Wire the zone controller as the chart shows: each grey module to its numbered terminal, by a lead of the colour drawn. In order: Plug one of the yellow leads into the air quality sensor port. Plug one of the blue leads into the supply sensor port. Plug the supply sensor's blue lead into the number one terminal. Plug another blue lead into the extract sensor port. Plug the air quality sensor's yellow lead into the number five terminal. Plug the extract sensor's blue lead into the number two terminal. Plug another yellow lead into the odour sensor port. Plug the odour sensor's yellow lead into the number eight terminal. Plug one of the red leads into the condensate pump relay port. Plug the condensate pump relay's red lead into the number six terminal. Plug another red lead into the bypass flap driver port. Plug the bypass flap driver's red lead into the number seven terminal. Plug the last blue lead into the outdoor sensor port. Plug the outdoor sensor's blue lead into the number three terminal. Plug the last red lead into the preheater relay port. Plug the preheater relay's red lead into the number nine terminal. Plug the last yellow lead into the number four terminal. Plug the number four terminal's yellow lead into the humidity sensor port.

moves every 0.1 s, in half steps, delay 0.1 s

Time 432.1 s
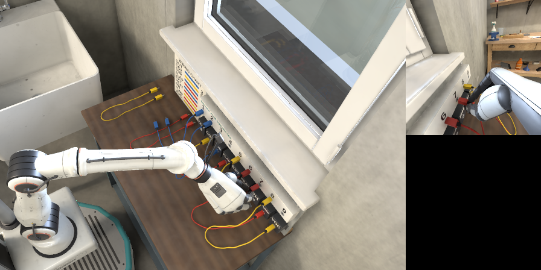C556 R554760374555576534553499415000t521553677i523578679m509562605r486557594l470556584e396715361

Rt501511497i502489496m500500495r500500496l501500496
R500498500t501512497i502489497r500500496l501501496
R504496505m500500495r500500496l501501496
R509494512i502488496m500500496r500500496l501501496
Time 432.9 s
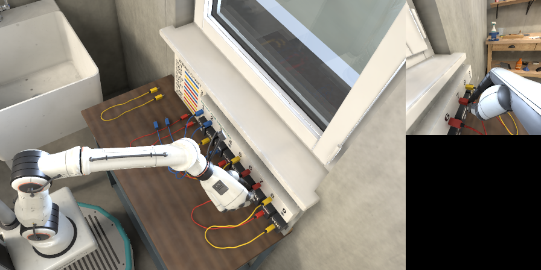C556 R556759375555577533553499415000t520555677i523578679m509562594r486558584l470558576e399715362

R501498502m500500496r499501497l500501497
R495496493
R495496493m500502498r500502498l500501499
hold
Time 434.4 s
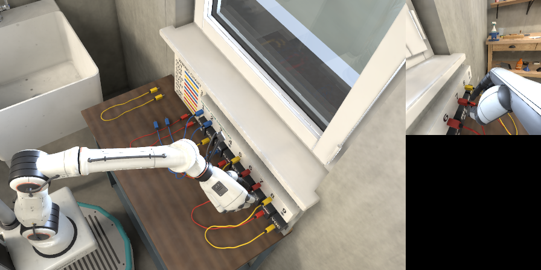C556 R555759374555576534553499415008t521546676i522587677m509563601r486557592l469555581e397715361

Rm500500503
Rm500500503l500500502
Ri500499500l500500502
Rm500499502
hold
R492488495t500497500i499504500
R480472486
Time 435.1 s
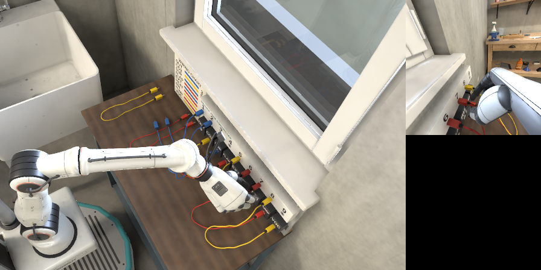C556 R555759374555576534553499415007t521546676i522586678m509562606r486557594l470555585e397715361

R466462489500498500500t500495500i499505500
R455468506500494500500
R447478530500488500500i500503500
R441486552498484501500
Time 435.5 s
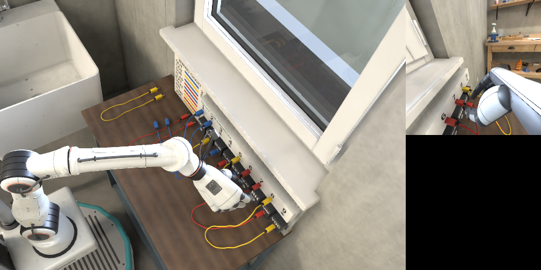C556 R546752376554576536557499418015t521541676i521592678m509562606r486557594l470555585e388713360

R436494563499480503500t501499500i500502500
R434498568499478503500
R434498568499478503500t500498500
R434496570499480503500i500501500
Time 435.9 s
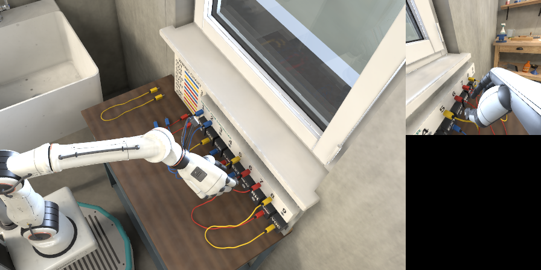C556 R534751389548577542567498426016t522540676i522593678m509562606r486557594l470555585e377712358

R436496569499480503500i500502500
R436498569499478503500t500499500
R434498570501478502500t500499500
R434498570501478502500
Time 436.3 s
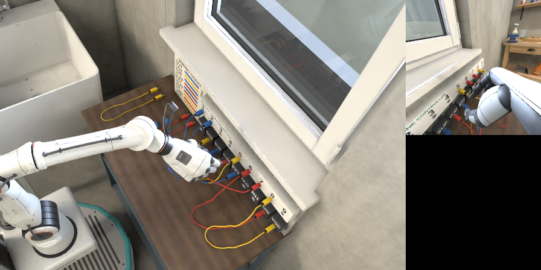C556 R519751405541578547577497436019t521538676i522595678m509562606r486557594l470555585e368713354

R434498568499478503500t500498500i499501500
R434498570499478503500t500499500
R436496569499478503500t500499500i500502500
R436498569499478503500t500499500
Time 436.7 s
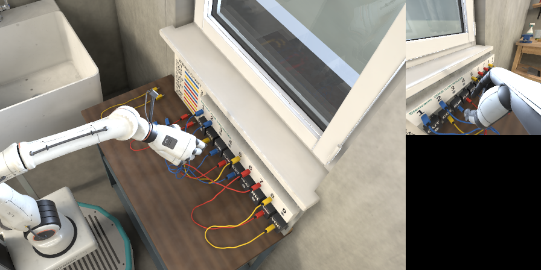C556 R505751420534579552586497448020t521537676i521595678m509562606r486557594l470555585e363714350

R435498571501478502500
R436498569501478504500t500499500
R434498570500478504500t500498500i499501500
R435498571499478503500
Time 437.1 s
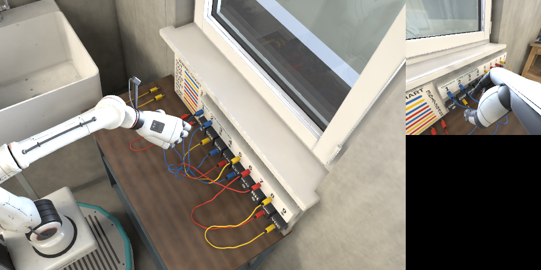C556 R491750436525579556593498462022t521536676i522597678m509562606r486557594l470555585e362715346

R440502567501478502500i499502500
R445508563501478502500i500502500
R457524555499478503500
R472546545499478503500
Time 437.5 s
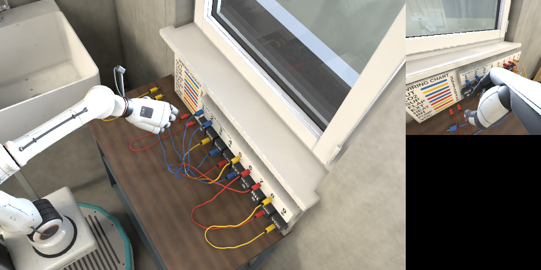C556 R478752451516580557597497477024t521535676i521598678m509562606r486557594l470555585e364715344

R489568532501478502500
R502584523501478502500
R510590515501480502500
R513594512501480502500
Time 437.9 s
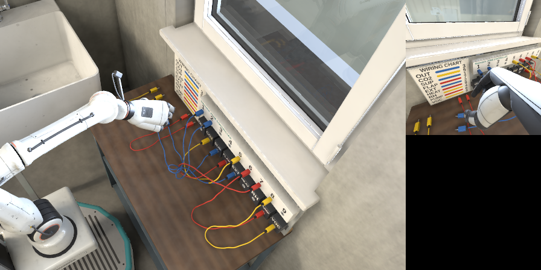C556 R476767458506581558600498493024t521535676i522599678m509562606r486557594l470555585e366714347

R511596513501480502500
R512596515500480500500
R512574508500486500500
R507536502
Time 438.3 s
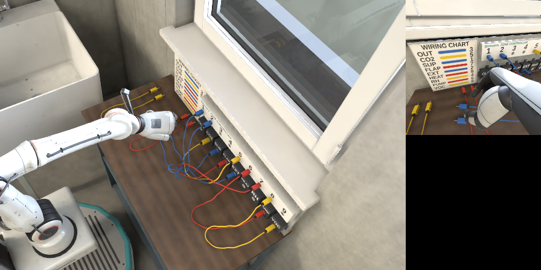C556 R477788461496582557600499508024t521535676i522599678m509562606r486557594l470555585e372713353

hold
hold
hold
hold
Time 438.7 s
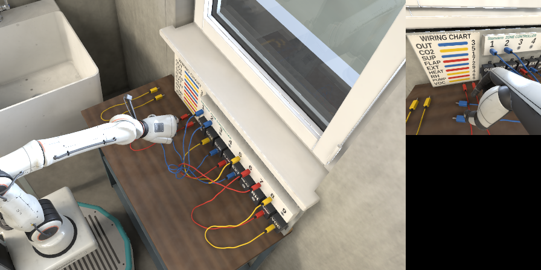C556 R478790461496582557600499509024t521535676i522599678m509562606r486557594l470555585e372713353

hold
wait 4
R509514514500488500500t500503500i500496500
R517528528500478500500t500505500m500500498r500500499l500500499
R521536533500476500500t500503500i500498500m499500500r499500500l501500500
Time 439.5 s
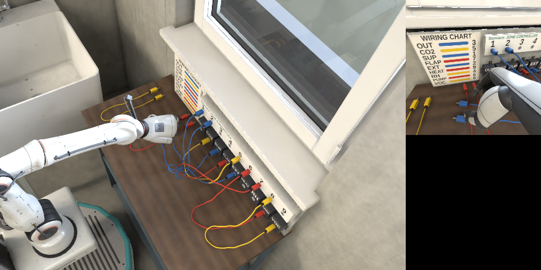C556 R479792463492582557599499515022t521536676i522597678m509562606r486557594l470555585e377712357

R517530528502478499500t500503500i500496500r500500501
R510526520502486499500t500503500r500500501
R502524512t500503500i499496500
R499522509t500503500i500496500
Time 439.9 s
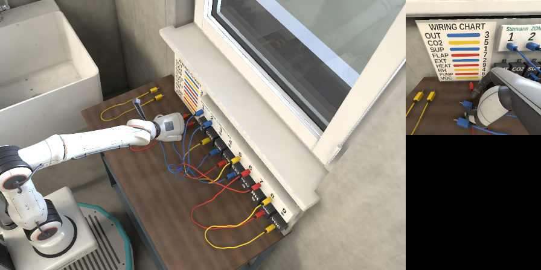C556 R482799469485582555596499528015t521541676i522593678m509561606r486557594l470555585e384713363

R498522507t500503500i500496500
R499514503i500496499m500500499r500500499l500500499
Rt500510497i501490497m500500496r500500496l500501497
Rt500518495i502482495m500499495r500500496l501500496
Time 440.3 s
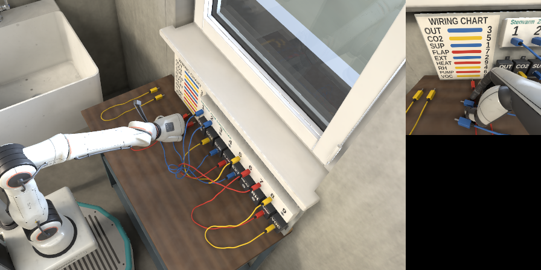C556 R482802470485582556596499528010t523543676i522589677m509561605r486557594l470556584e385713364

Rt500521494i503482494m500500495r500500496l501501496
Rm500500495r500500496l501501496
Rt499516495i502486495m500500496r500500496
Rm500500496r500501496l500501497
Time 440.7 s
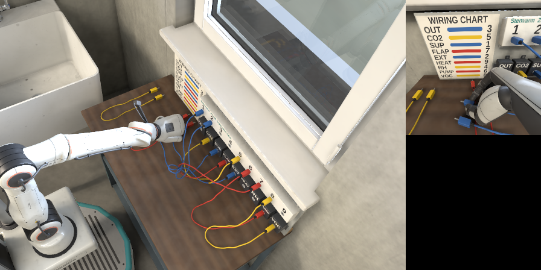C556 R482802470485582556596499527000t525551675i523581676m509561598r486557588l470557579e385713364

Rt499516495m500500496r500501496l500501497
R498502501i502485495m500500496r500501496l500501497
R497474497500502500500m500500496r500501496l500501497
R495442493500504500500
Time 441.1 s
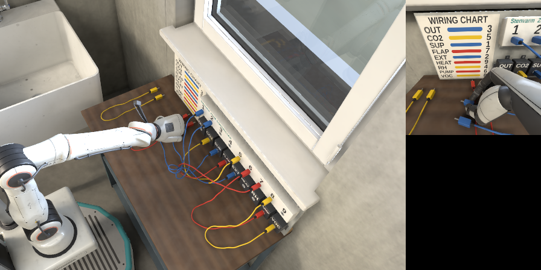C556 R481802470485582555596499527000t524551675i523582676m509562593r486558583l470558575e384713363

R500444489499512498500t500514496i503486495m500501497r499502498l500501498
R504474488498520501500t500516495i503484494m500502498
R504490492498524501500r499502499
R505490492500524500500t500517494i502483494m500501499r500502499
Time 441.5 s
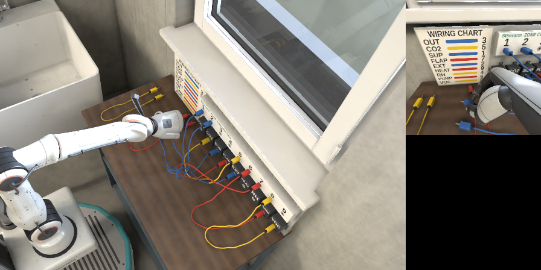C556 R482793468491582557599500516000t524551675i523582676m509563590r486560580l469559573e379713359

R505494492500524500500
R507494491500526500500
R507492491499528498500
R508492488497530499500
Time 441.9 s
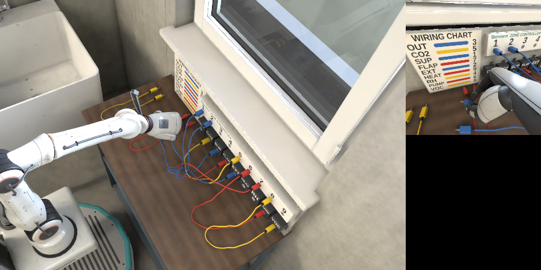C556 R484791466502581558600500497000t523551675i523582677m509564589r486561580l469559572e378712358

R509492490498532501500
R509492490500536500500
R511492489499538498500
R511490489497538499500
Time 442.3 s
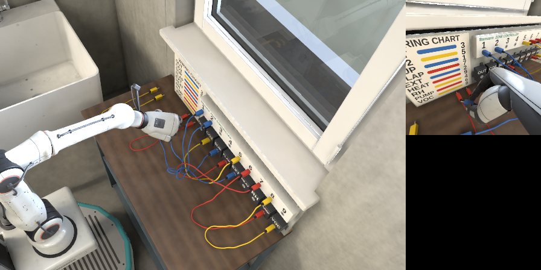C556 R486790464516581556596500472000t523551675i523582677m509564589r486561580l469559572e378712359

R511490489498538501500
R511492489500536500500
R509492490500536500500
R509492490498538501500
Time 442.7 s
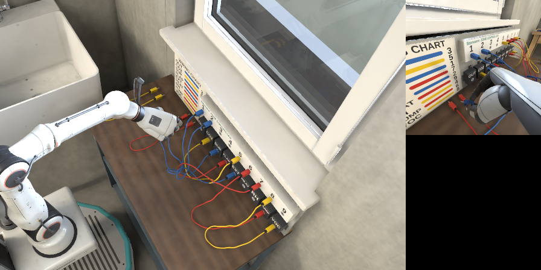C556 R490788461531581550585500447000t523551675i523582677m509564589r486561580l469559572e382713364

R510492492498538501500
R512494491498538501500
R514494491498536501500
R513496489498536501500
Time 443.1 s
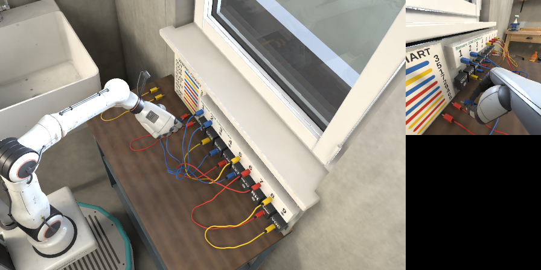C556 R493786459543581539567500425000t523551675i523582677m509564589r486561580l469559572e387714372

R517498483500530500500t502517495
R526502473500518500500
R533508462500510500500
R536512459t500513496i502486495
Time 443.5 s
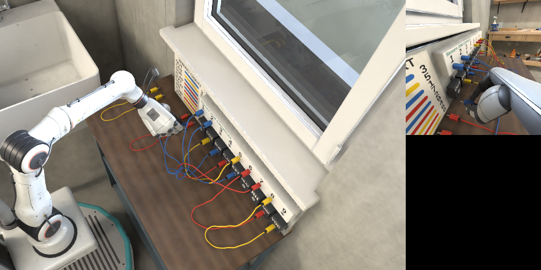C556 R498786454549581530552500415000t524552675i523582677m509564589r486561580l469559572e390715376

R538510471t500511496i502488496
R535508491t499510497i502490497
R525506503t499513496i502487496
Rt499506498i501494498r499500499l500500499
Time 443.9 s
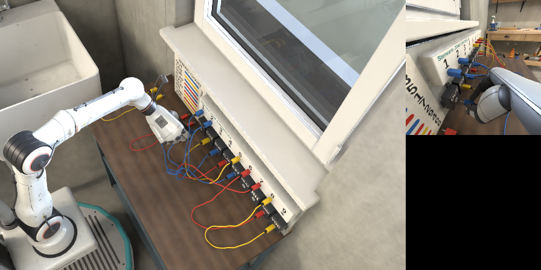C556 R505788450549582530551500414001t524551675i523582677m509564589r486561580l469559572e393716377

Ri501493498
hold
Rl501500500
hold
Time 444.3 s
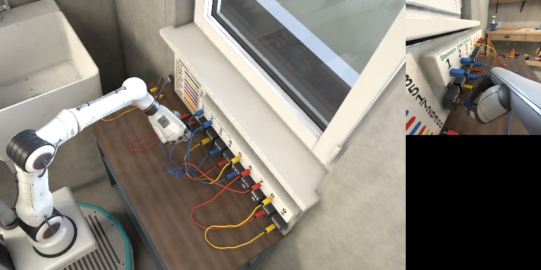C556 R506788450550581530551500414001t523551675i523582677m509564589r485561579l468560572e393716378

hold
R503496501501502497500
R506496504503506497500
hold
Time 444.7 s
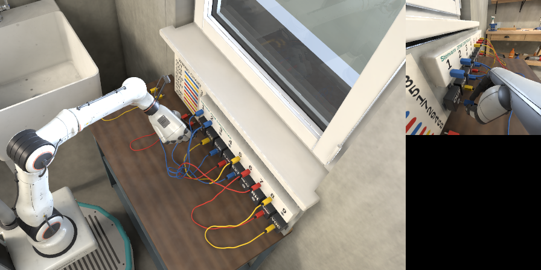C556 R507788451552580529549500413001t523551675i523582677m509564589r485561579l469560572e393716379

R502496499t499508498i501492498
Rt499507498i501493498
hold
hold
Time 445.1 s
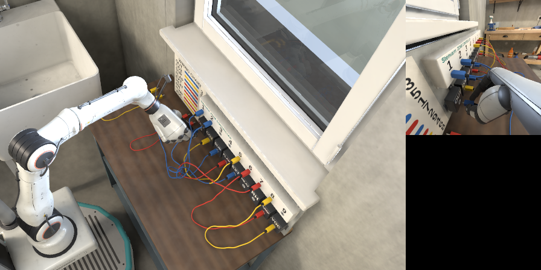C556 R507788451552580529549500413001t523551675i523583677m509564589r485561579l469560572e393716379

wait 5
R499498496
hold
hold
hold
R503498501
R507498502
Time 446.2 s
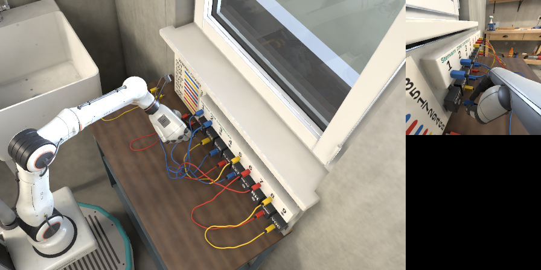C556 R507788451552580529549500413001t523551675i523583677m509564589r485561579l469560572e393716379

R507498502
R504498500
R503498501
R503498501
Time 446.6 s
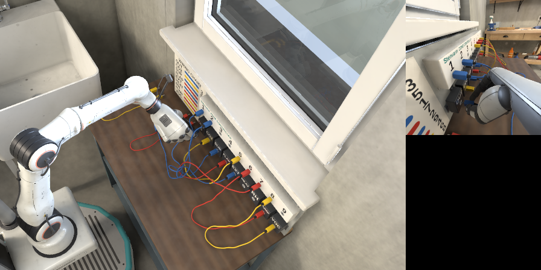C556 R508788451552580529549500413001t522551675i523583677m509564589r485561579l469560572e394717380

R504498500
R505498502t500508498i501492498
R505500502t501510498i502489497
R505500502t502512497i502487496
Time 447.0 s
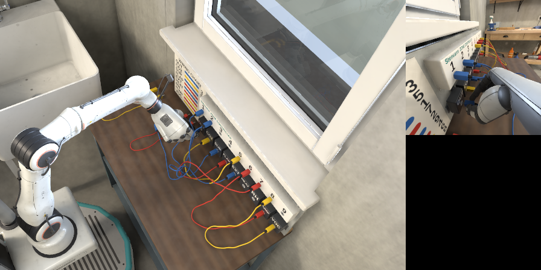C556 R509788452552580529549500413000t521552675i523583678m509564589r485561579l469560572e395717380

Rt502515496i502484495
Rt503517494i503482493
R503500501t503519493i504479492
hold
